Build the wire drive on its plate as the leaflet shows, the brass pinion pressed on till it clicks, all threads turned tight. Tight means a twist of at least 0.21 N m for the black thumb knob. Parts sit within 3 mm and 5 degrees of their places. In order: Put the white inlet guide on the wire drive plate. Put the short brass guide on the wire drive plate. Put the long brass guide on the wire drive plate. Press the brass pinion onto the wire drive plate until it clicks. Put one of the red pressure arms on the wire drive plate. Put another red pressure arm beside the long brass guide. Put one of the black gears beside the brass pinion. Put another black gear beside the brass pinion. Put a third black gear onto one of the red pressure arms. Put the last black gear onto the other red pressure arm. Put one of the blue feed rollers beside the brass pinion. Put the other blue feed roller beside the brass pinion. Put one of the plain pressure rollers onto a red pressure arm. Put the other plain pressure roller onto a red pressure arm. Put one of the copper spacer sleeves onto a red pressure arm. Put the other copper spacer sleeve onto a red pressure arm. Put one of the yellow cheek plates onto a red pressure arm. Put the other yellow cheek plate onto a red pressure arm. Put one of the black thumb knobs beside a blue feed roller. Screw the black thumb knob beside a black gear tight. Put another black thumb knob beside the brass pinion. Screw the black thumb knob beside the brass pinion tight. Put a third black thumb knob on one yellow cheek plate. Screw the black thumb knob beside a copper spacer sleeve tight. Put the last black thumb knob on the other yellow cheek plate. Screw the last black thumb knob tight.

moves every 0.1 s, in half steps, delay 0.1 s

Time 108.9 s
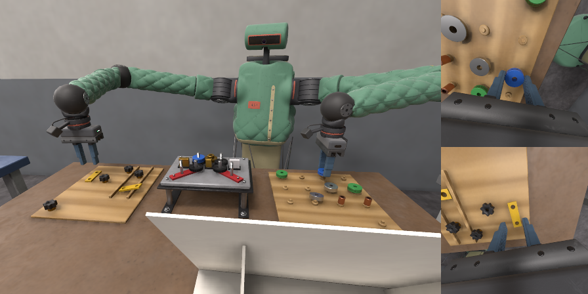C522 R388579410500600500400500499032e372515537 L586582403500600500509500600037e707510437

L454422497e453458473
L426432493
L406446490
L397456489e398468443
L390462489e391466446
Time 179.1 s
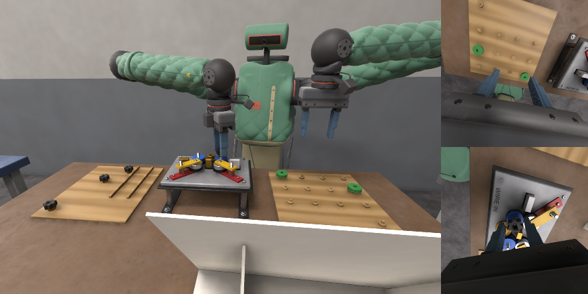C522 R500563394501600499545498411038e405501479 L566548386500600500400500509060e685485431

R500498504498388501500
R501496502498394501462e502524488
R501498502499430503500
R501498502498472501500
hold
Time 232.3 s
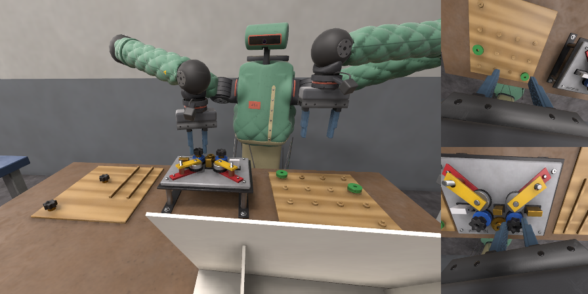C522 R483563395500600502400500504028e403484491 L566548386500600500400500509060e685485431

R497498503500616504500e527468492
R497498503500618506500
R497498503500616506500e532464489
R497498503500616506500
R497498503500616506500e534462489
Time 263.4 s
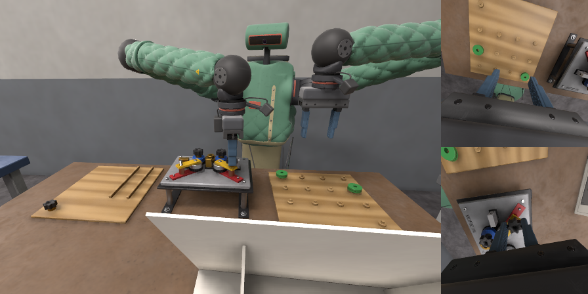C522 R508561376501600498478499402028e421490469 L566548386500600500400500509060e685485431

R496500506502616499500e520476496
R496500506502616499500
R498500505502616499500e524474495
R498500505503618497500e526470496
R498500505503618497500
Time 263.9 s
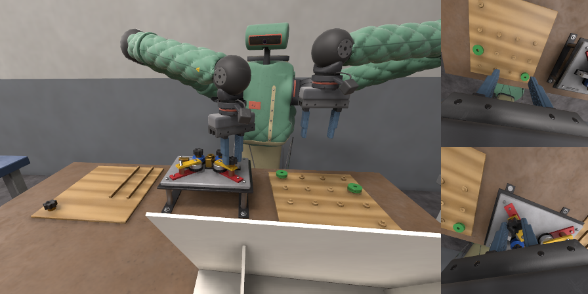C522 R508562375501600498408500461028e424483470 L566548386500600500400500509060e685485431

R498498505503616497500e528474495
R498498505503616497500
R498498505501616497500e531470496
R498498505501616497500e535466495
R498498505501620497500e539466495
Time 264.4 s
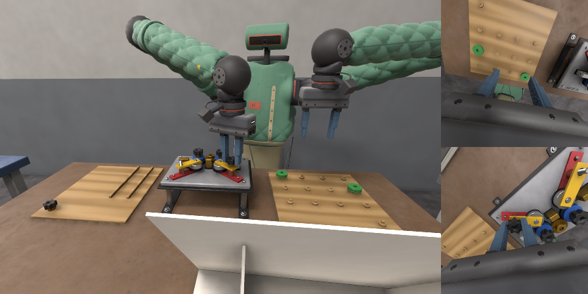C522 R507562376501600498422502562028e430472472 L566548386500600500400500509060e685485431

R498498505501622497500e542466496
R498498505501622497500e544464498
R498498505501622497500e548464496
R498498505501622497500e554462496
R498498505501606497500
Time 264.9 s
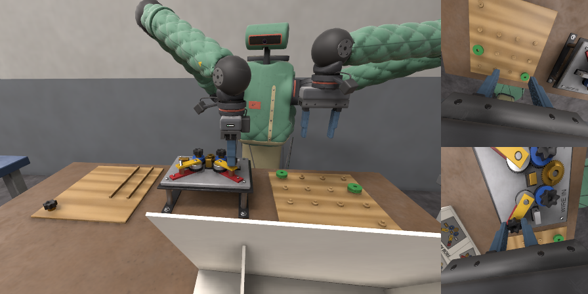C522 R508562376501600499532501595027e443456476 L566548386500600500400500509060e685485431

R498498505500558500500
hold
hold
hold
R499496503500500500500
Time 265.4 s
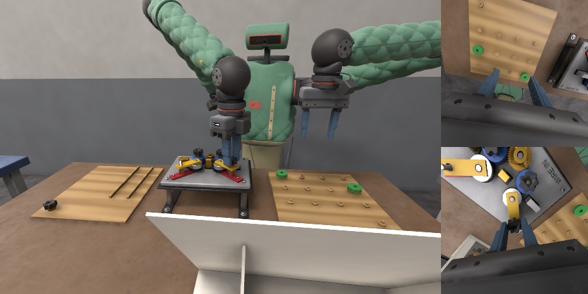C522 R508562376501600498563501577027e446454476 L566548386500600500400500509060e685485431

hold
hold
hold
R499496503500500500511
hold
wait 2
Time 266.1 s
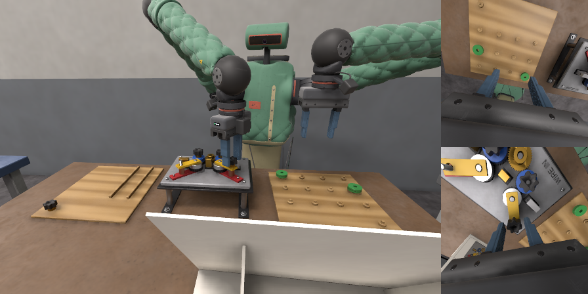C522 R508562376501600498563501577038e446454476 L566548386500600500400500509060e685485431

R497498503500492500500
R498500505500452500500e463554476
R498500505499412503500e440578472
R494500502499394503500
R498496501498392501500e463564476
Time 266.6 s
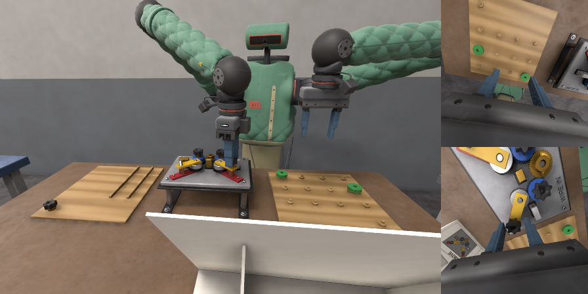C522 R507562376500600499513501599038e435464474 L566548386500600500400500509060e684485431

R501496504498392501500
R501496504499390503500e476554477
R499498503499388503500e480552478
R499498503500392500500
R499498503501392502500e484552481
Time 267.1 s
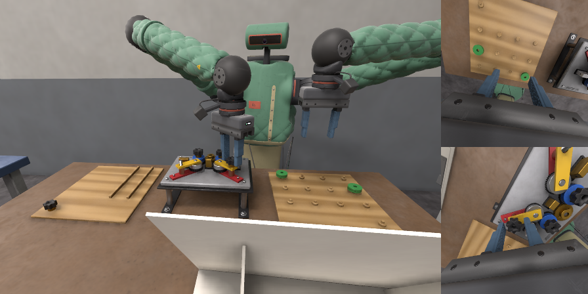C522 R508562376501600498423502563038e427476472 L567548386500600500400500509060e685485431

R497498503499390503500e488546481
R499496503498388501500e487544484
R499498503498390501500
R499498503499390503500e492546480
R499498503499390503500
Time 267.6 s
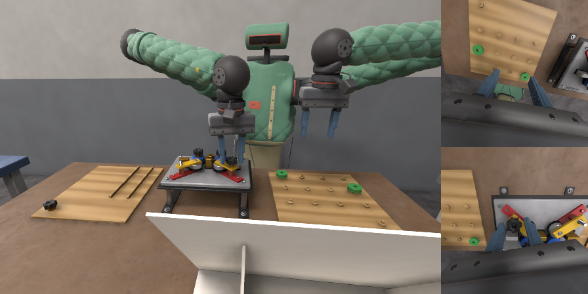C522 R507562376501600498406500466038e422486470 L566548386500600500400500509060e685485431

R499498503499390503500e495542483
R499498503499388503500e498538484
R499496503499390503500
R499496503498392501500e497536486
R499500503500392500500
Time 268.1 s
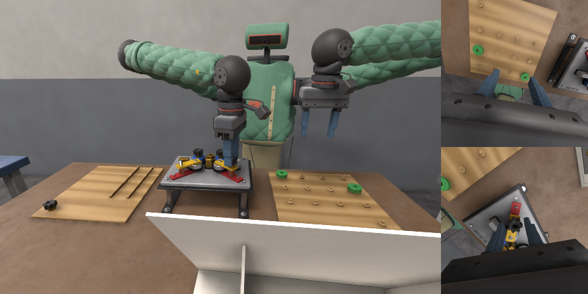C522 R507562376501600498480498402038e419494468 L566548386500600500400500509060e685485431

R499498503499388503500e500534485
R499498503499390503500
R499496503499390503500e501532487
R499498503498390501500e503530486
R499496503498400501462
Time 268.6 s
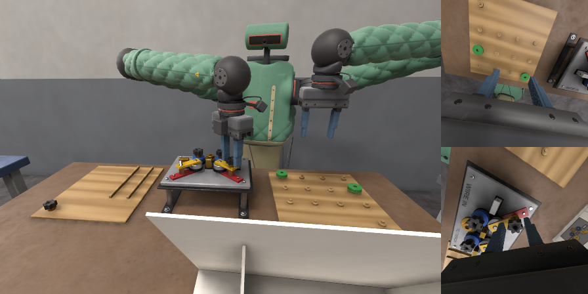C522 R507562376501600499575498434038e418501467 L566548386500600500400500509060e685485431

R497496503498442501500
hold
R499498503500498500500
hold
hold
hold
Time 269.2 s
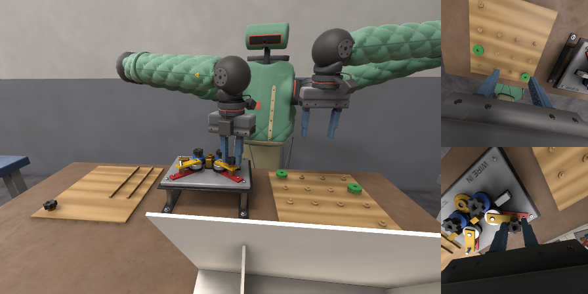C522 R508562376501600498589498455028e417503466 L567548386500600500400500509060e685485431

hold
R498498505502546499500e509496494
R498498505502592499500
R498498505501608497500e513486495
R498498505501610497500
R498498505501612497500e513484495
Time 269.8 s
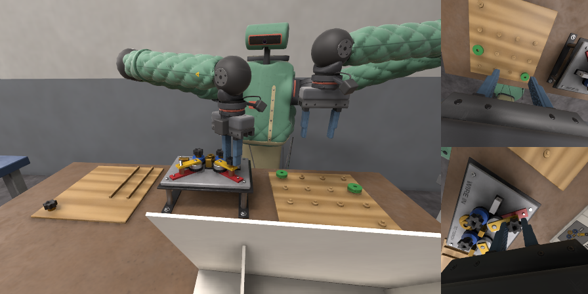C522 R508562376501600498546498411028e418498467 L566548386500600500400500509060e685485431

R496498506501610497500
R496498506501612497500e514480497
R496498506501614497500
R498498505501616497500e517478495
R498498505501614497500
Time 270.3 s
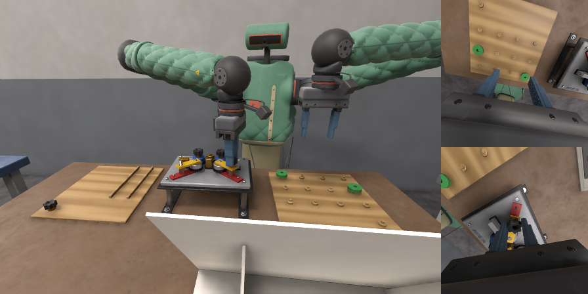C522 R508562376501600498456498410028e420492468 L567548386500600500400500509060e685485431

R498498505504616499500e520476496
R498498505503618497500
R498498505503616497500e522476496
R496498506503616497500
R498498505503614497500e525474497
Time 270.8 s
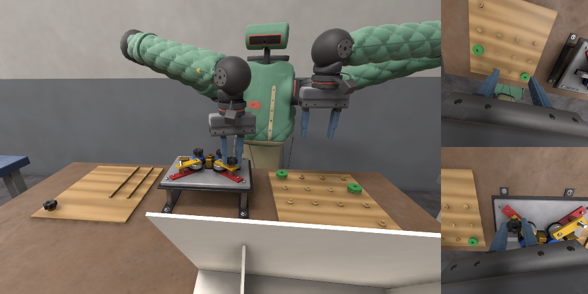C522 R508562375501600498400500495028e423483470 L566548386500600500400500509060e685485431

R498498505503616497500
R498498505501616497500e528472495
R498498505501616497500e529468497
R498498505500618496500
R498498505500620496500e533468498
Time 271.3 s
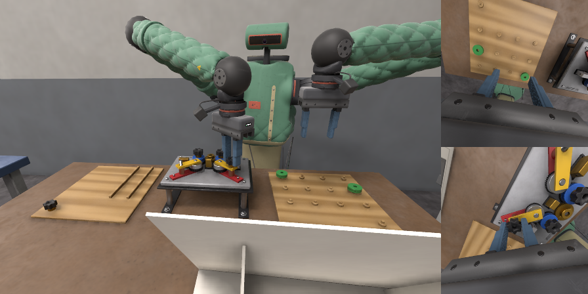C522 R507562376500600499456501590028e431471472 L566548386500600500400500509060e685485431

R498498505501620497500
R498498505502622499500e546462497
R498498505502620499500
R498496505500580500500e538478494
R498496505500534500500
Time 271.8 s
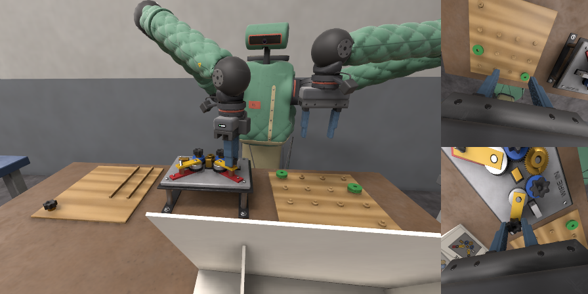C522 R508562376501600498551501586028e439461474 L566548386500600500400500509060e685485431

hold
hold
R498496505500502500510
hold
hold
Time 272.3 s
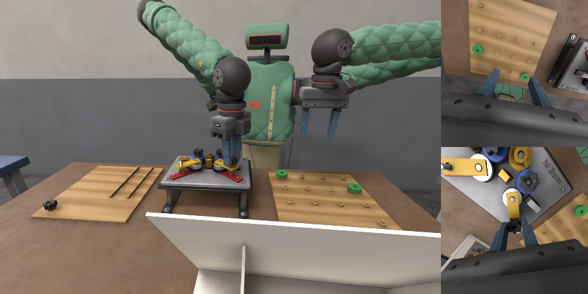C522 R508562376501600498563501578028e441458475 L566548386500600500400500509060e685485431

hold
R497498503500482500500
R498498501500436500500e480542478
R498498501501398502500
R499498503499386503500e467560476
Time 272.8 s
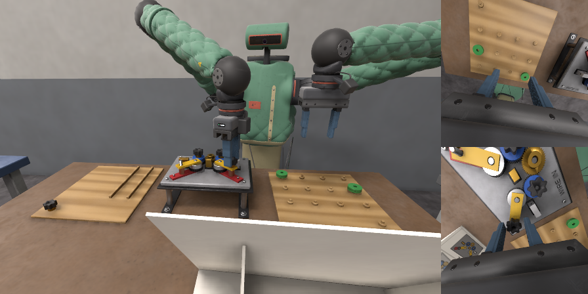C522 R507562376501600498536501593038e438461475 L566548386500600500400500509060e685485431

R499498503498384501500e470558478
R499496503498380501500
R499498503499380503500e476558477
R499498503499386503500
R501496504499386503500e484550481
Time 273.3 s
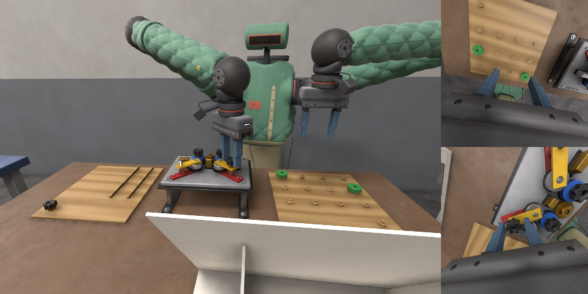C522 R507562376501600498434502575038e428474472 L566548386500600500400500509060e685485431

R497500503501386502500e484548482
R497498503500390500500
R499498503498388501500e488548481
R499498503499388503500
R499496503499386503500e495540483
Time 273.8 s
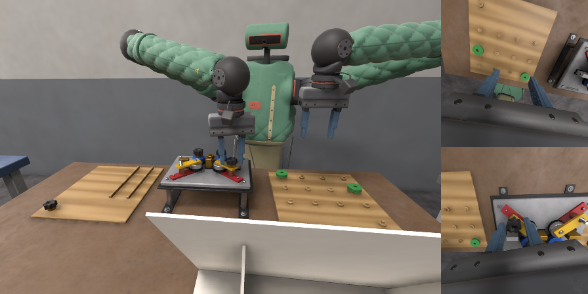C522 R507562376501600498405500468038e422486470 L566548386500600500400500509060e685485431

R499498503499388503500
R499496503498388501500e496540484
R499500503499388503500
R499498503499388503500e500536483
R499498503499388503500
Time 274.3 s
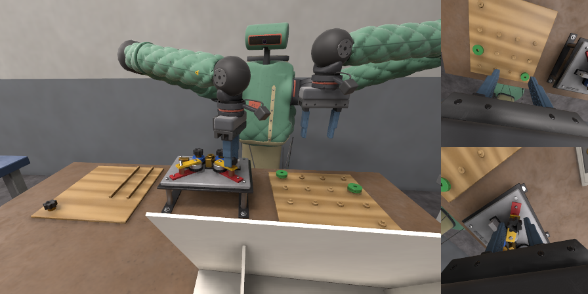C522 R507562376501600498481499402038e419495468 L566548386500600500400500509060e685485431

R499496503498388501500e500534485
R499498503498386501500
R499496503499386503500e501532487
R497498503499388503500
R499496503499386503500e503532486
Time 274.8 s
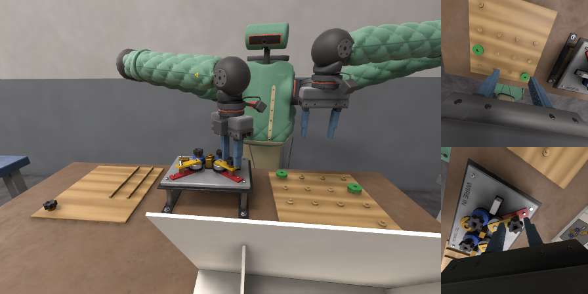C522 R507562376501600498576498436038e417502467 L566548386500600500400500509060e685485431

R499498503499388503500e504528488
R501498502498388501500
R499498503498386501500e502530488
R499498503499404503462
R500496504501448502500
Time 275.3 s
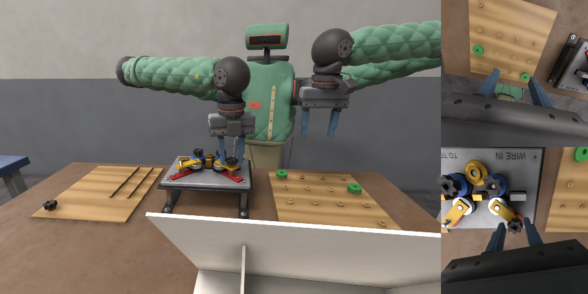C522 R507562376501600498596500529038e416507466 L566548386500600500400500509060e685485431

hold
R499496503
hold
hold
R499496503499544498500e507498495
R499496503499590498500
